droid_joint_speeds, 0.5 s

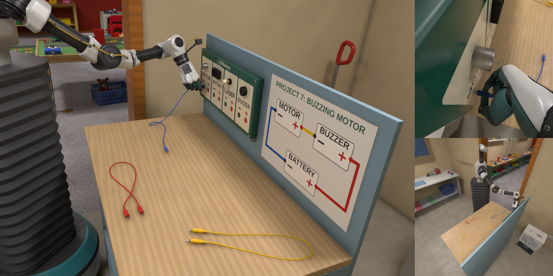R joints 42 25 49 -11 -84 132, 548 -575 966, 53 -13 -84, -66 -68 -31, 0, tips 15 36 106, 18 57 108, 6 45 63, -10 43 56, -22 41 51. Torso joints 445. Base. Camera -766 -1244 1464, 81 38 -45, 45 -89 5

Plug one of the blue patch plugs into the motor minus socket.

[0.21, -0.03, -0.36, -0.10, 0.10, 0.14, 1.00, 0.000, 0.000, 0.000, 0.000, 0.000, 0.000, 0.000, 0.000, 0.000, 0.000, 0.000, 0.000, 0.000, 0.000, 0.000, 0.000, 0.000, 0.000, 0.000]
